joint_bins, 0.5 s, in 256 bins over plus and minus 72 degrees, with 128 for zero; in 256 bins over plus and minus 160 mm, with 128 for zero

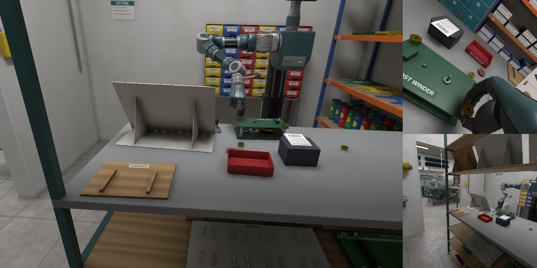R joints 88 94 -112 126 -138 45 -122, 419 -351 96, 1 0 -100, 100 -9 1, 19, tips 15 30 124, 24 63 125, 6 65 125, -10 43 56, -22 42 51. Torso joints 760. Base. Camera 1533 -607 455, -92 6 -39, 5 100 2

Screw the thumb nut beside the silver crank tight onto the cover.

126 126 126 126 124 126 132 11 128 129 128 128 128 128 128 128 128 128 128 128 128 128 128 128 128 128 128
